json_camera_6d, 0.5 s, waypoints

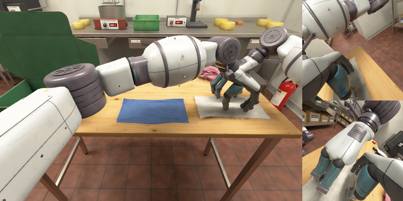R 339 -30 663, -1 79 61, -100 -1 0, 56, tips 21 20 153, 30 96 155, 5 96 154. L 342 25 594, 0 79 61, -100 0 1, 56, tips 21 -20 153, 30 -96 155, 6 -96 154. Base. Head 0 37. Camera 413, 0 -80 -60
{"right": {"position": [0.339, -0.030, 0.663], "rotation": [-0.006, 0.610, -0.792, -1.000, -0.009, 0.001], "gripper": 0.056, "thumb": [0.021, 0.020, 0.153], "index": [0.030, 0.096, 0.155], "middle": [0.005, 0.096, 0.154]}, "left": {"position": [0.342, 0.025, 0.594], "rotation": [-0.004, 0.612, -0.791, -1.000, 0.001, 0.006], "gripper": 0.056, "thumb": [0.021, -0.020, 0.153], "index": [0.030, -0.096, 0.155], "middle": [0.006, -0.096, 0.154]}, "base": [0.000, 0.000, 0.000], "head": [-0.001, 0.650]}

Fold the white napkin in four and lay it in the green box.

{"right": {"position": [0.339, -0.016, 0.673], "rotation": [-0.006, 0.611, -0.792, -1.000, -0.009, 0.000], "gripper": 0.056, "thumb": [0.021, 0.019, 0.154], "index": [0.029, 0.097, 0.155], "middle": [0.005, 0.097, 0.155]}, "left": {"position": [0.342, 0.037, 0.603], "rotation": [-0.003, 0.613, -0.790, -1.000, 0.002, 0.005], "gripper": 0.056, "thumb": [0.021, -0.020, 0.153], "index": [0.030, -0.096, 0.155], "middle": [0.006, -0.097, 0.154]}, "base": [0.000, 0.000, 0.000], "head": [-0.001, 0.649]}
